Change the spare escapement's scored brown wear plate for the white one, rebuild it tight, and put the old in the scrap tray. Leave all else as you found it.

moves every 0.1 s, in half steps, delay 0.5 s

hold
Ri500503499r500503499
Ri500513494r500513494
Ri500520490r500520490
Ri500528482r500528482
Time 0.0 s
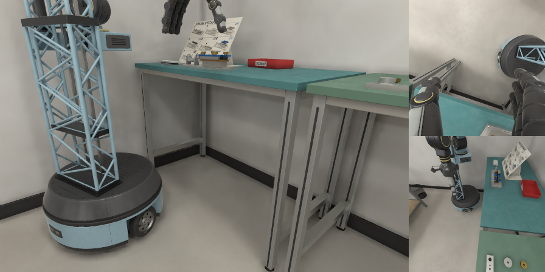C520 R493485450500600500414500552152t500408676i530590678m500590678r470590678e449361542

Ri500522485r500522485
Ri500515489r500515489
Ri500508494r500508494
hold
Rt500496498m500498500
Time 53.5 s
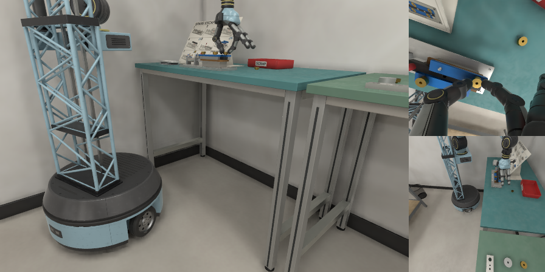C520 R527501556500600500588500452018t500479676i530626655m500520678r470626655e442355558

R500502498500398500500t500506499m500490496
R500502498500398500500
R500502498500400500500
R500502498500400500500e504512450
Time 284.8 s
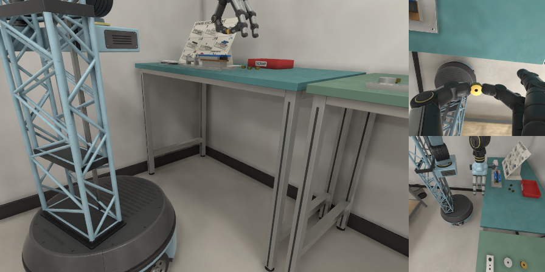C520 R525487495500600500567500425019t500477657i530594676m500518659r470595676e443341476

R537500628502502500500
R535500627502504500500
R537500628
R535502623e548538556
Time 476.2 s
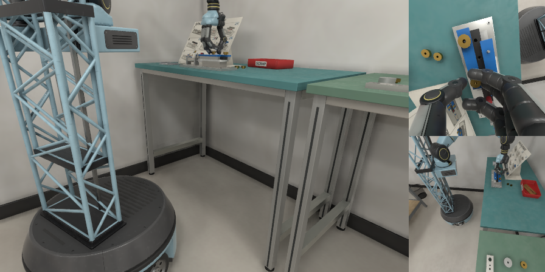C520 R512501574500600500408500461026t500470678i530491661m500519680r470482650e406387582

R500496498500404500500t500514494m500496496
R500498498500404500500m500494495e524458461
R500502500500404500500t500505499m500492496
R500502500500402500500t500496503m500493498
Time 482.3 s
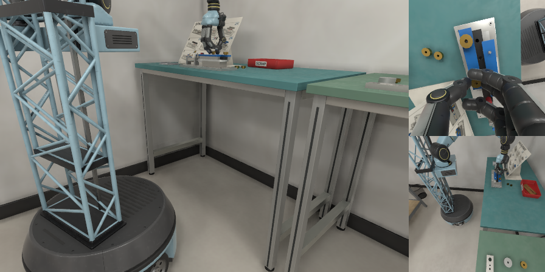C520 R513502574500600500409500458019t500477679i530491661m500519678r470482650e406386582

Rt500516498m500496500
Rt500514499
Rt500509499
Rt500505499
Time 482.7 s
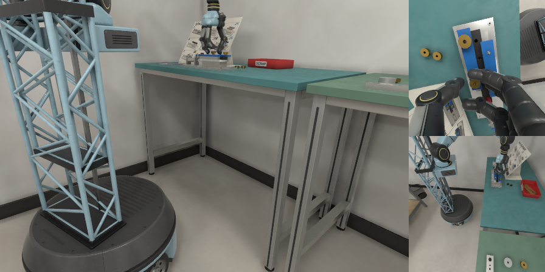C520 R512502574500600500409500459053t500454678i530491661m500530678r470482650e406387582

hold
hold
R500496500500486500500
R500494500500470500500
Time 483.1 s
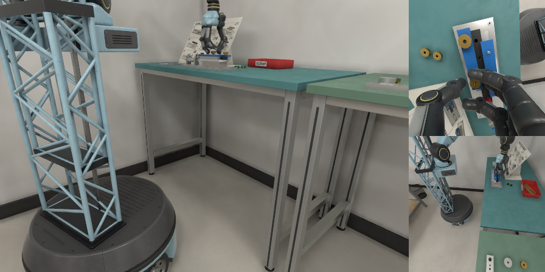C520 R512502574500600500409500459036t500468677i530491661m500527678r470482650e406387582

R500494500500442500500
R500494500500420500500e513462468
R502494500500408500500
R500498500500406500500
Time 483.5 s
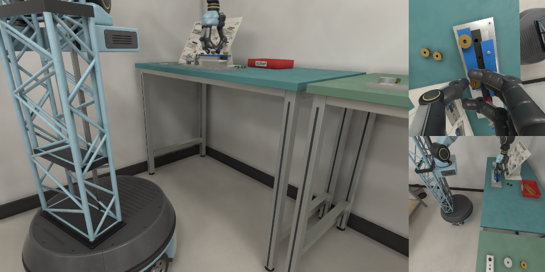C520 R512502574500600500409500458033t500471676i530491661m500527678r470482650e406387582

R500500500500404500500e524456459
R500500500500402500500
R502498500500402500500
R502498500500402500500e528462457
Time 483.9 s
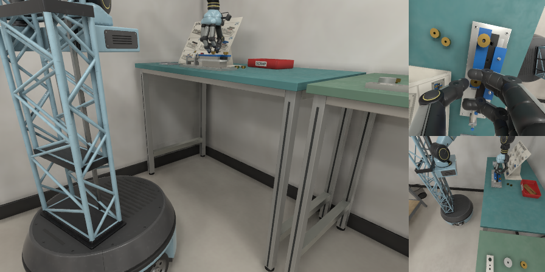C520 R512500574500600500444500417033t500471676i530491661m500527678r470482650e409379576

R500498498500402500500
R500500500500400500500
R500500500500400500500e530470457
R500498500500402500500
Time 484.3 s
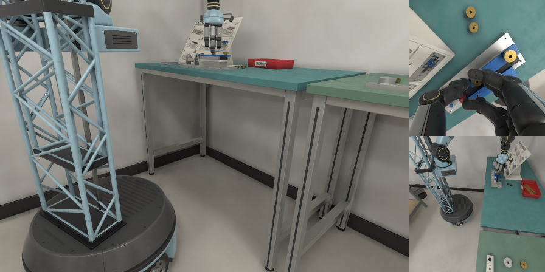C520 R512501574500600500511500401033t500471676i530491661m500527678r470482650e415369567

R500498500500402500500
R500498500502402502500
R502500500500402502500e529482463
R500500500500402500500
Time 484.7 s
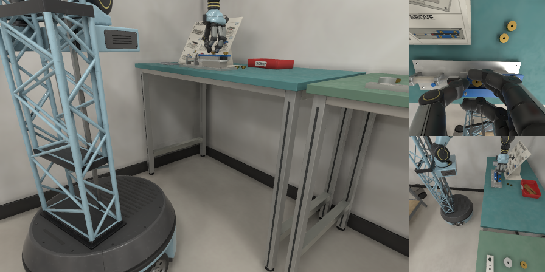C520 R513501574500600500568500427033t500471676i530491661m500527678r470482650e419364560

R500500500500402500500
R502500498500402500500
R502504500500400500500e527490471
R500508502500408500500
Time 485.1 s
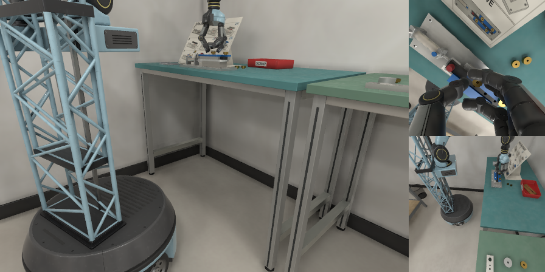C520 R513500574500600500599501489033t500471676i530491661m500527678r470482650e426358551

R500506500500442500500
R500502498500478502500
hold
hold
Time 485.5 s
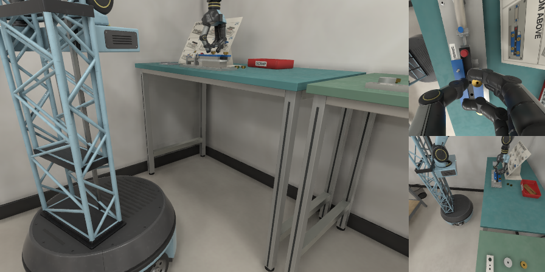C520 R513501574500600500577500564033t500471676i530491661m500527678r470482650e433355542

Rt500508500m500490500
hold
hold
Rm500492499
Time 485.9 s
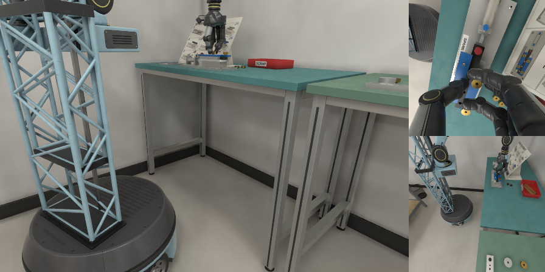C520 R513502574499600500557501582033t500471676i530491661m500527678r470482650e435354540

Rt500505499m500488497
Rt500508498m500484496
Rt500510498m500482495
Rt500512497m500481493
Rt500513496m500480492
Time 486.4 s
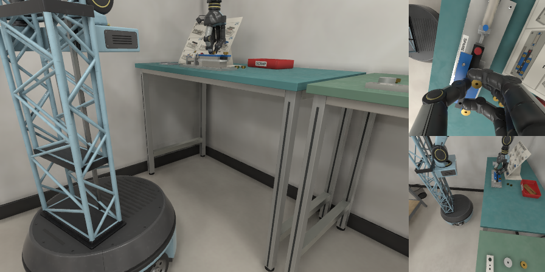C520 R513501574499600500557501582021t500477676i530491661m500521679r470482650e435354540

Rt500514495
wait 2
R500502498500540500500
R500502498500582500500
R500502500500604500500
R500502498500606498500e468518543
R500502498500606498500
R498502498500604500500
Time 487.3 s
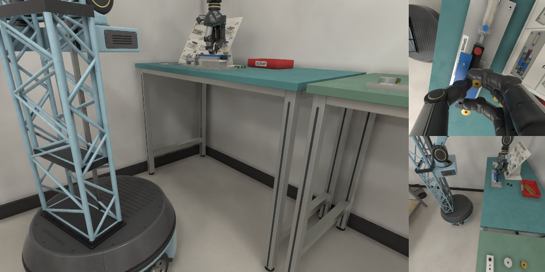C520 R513501574499600500559501581019t500478677i530491661m500520680r470482650e435354540

R500502498500604500500
R500502498500602500500e466526547
R498502500500600500500
R498502500500600500500
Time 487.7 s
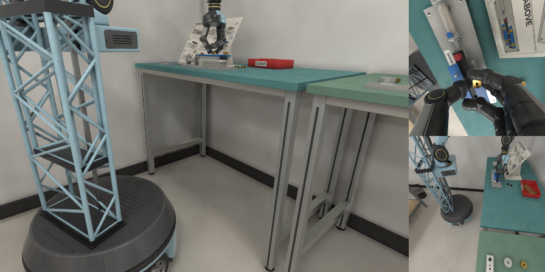C520 R513501574500600501599500512019t500479677i530491661m500520680r470482650e429357548

R498502500498600500500
R500502500498600500500
R500502500500598500500e468540549
R500502500500594500500
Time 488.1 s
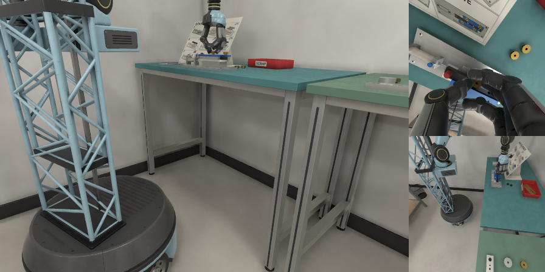C520 R513501574500600501582501442018t500479676i530491661m500520679r470482650e423362557

R498502500498590500500
R498502500498584500500
R498502500500576500500
R498502498500566500500t500500499m500495498
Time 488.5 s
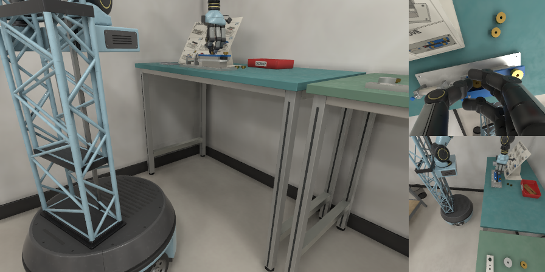C520 R513501574500600500532500405017t500479676i530491661m500520679r470482650e418367563

R498502498500556500500m500492496
R498502500498546500500t500501498m500490495e485528525
R498502500498534500500t500505497m500488494
R498502502500520500500t500508497m500488495
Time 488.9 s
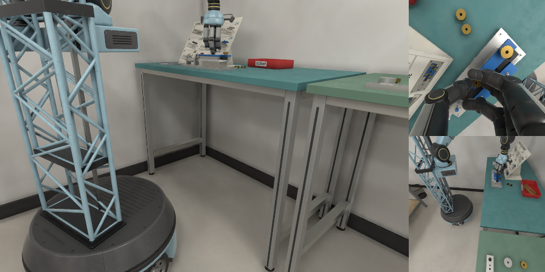C520 R513501574500600500471500404017t500479676i530491661m500519679r470482650e412374572

Rt500510497m500487495
hold
hold
R500500500500518500500
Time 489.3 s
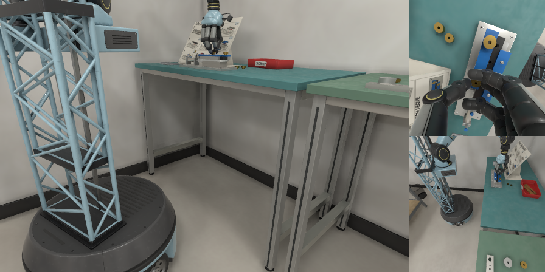C520 R512501574500600500437500422019t500476676i530491661m500518678r470482650e409380577

R500500500500538500500
R500502500500548500500
R500502500500546500500e489528522
R500500500500530500500t500503500m500499501
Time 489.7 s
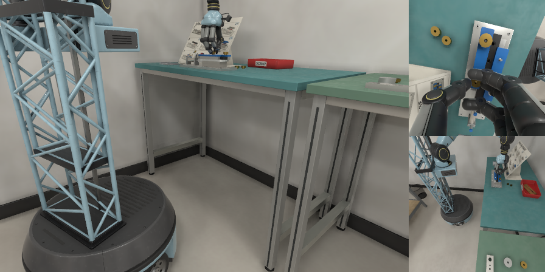C520 R512502574500600500433500426018t500477676i530491661m500518677r470482650e408381578

Rt500505500m500498501
Rt500508500m500497501
R500502498t500511499m500494500
Rt500497500m500504501
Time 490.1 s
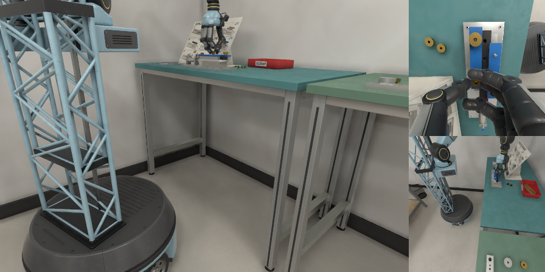C520 R512502574501600500414501449018t500477676i530491661m500518677r470482650e407385581

Rt500488499m500509500
Rt500484497m500510498
Rt500486495
Rt500495499m500502499
Rt500503501m500499500
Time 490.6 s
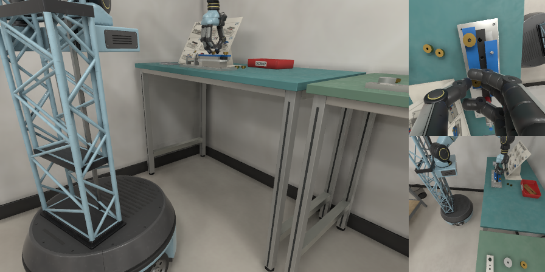C520 R513501574501600500412501453018t500478677i530491661m500519680r470482650e406386582

Rt500507502
hold
hold
Rt500503500
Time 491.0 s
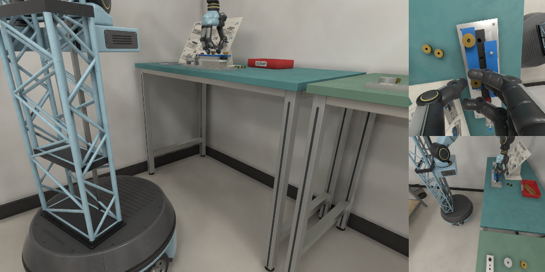C520 R512502574501600500412501453039t500465675i530491661m500528678r470482650e406386582

hold
Rt500501500
hold
R500500500500498500500
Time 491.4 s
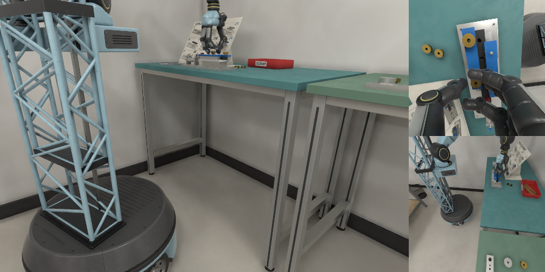C520 R512502574501600500412500453035t500469676i530491661m500527678r470482650e406386582

R500498500500486500500
R500494500500470500500
R500494500500444500500
R500494500500420500500
R500496500500408500500e519460465
R500500500500406500500
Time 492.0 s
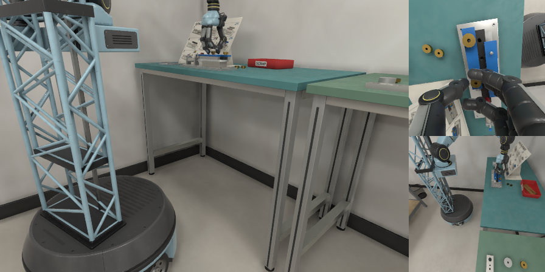C520 R512502574501600500412501453033t500471676i530491661m500527678r470482650e406386582

R500506502500412500500
R500506500500444500500
R500506498
hold
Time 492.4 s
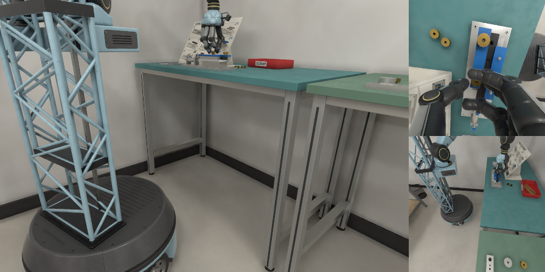C520 R512501574500600500436500423033t500471676i530491661m500527678r470482650e409380577

hold
R502500500500500500500
hold
Rt500508500m500490500
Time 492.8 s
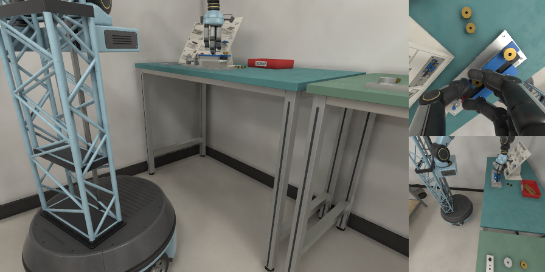C520 R513502574500600500488500401033t500471676i530491661m500527678r470482650e413373570

hold
hold
Rt500504500m500487497
Rt500506499m500482495
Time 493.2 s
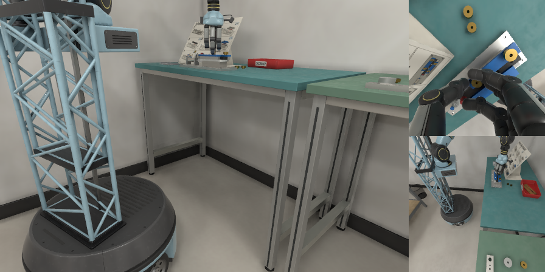C520 R512502574500600500489500401033t500471676i530491661m500527678r470482650e413373570

Rt500508499m500481494
Rt500510498m500479492
Rt500512497
Rt500514496
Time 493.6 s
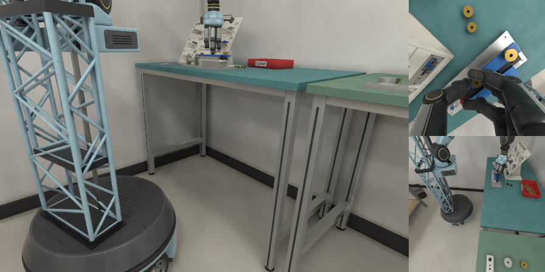C520 R512502574500600500489500401022t500477676i530491661m500522680r470482650e413373570

Rt500514495
Rt500514494
Rt500514494
Rt500514493
hold
R502500498500504498500t500513493
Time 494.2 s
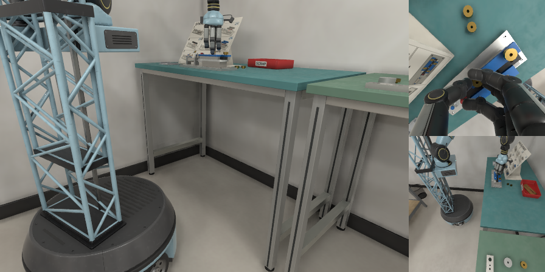C520 R512502574500600500489500401021t500478677i530491661m500522680r470482650e413373570

R502500498500536498500
R502500498502566498500
R502500498502572500500t500512495m500480492e483534531
R500498496500562500500t500512496m500480492
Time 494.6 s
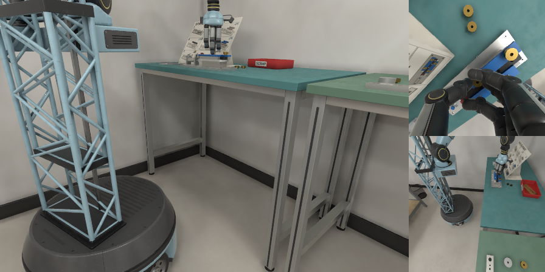C520 R512502574500600500489500401019t500480676i530491661m500522680r470482650e413373571

R500500498500550500500t500512497m500480492
R498498498500538500500t500512498
R498500496500522500500t500513498m500480492
Rm500480492
